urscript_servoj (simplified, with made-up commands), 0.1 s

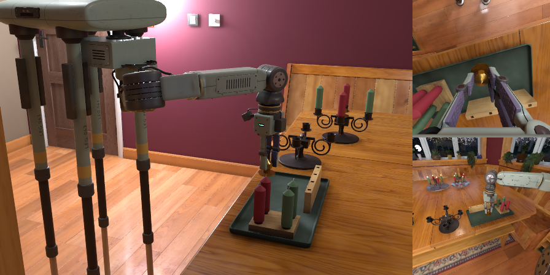R joints 50 103 -85 114 -76 90 -112, 663 65 879, 0 0 -100, 6 100 0, 28. Torso joints 617. Base. Camera 1164 -1002 1324, -53 79 -30, 83 56 0
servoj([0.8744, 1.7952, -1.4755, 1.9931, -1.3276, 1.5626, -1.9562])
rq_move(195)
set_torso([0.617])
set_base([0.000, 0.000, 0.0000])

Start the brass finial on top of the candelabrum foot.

servoj([0.7891, 1.8190, -1.4282, 1.9556, -1.2883, 1.6047, -2.0704])
rq_move(215)
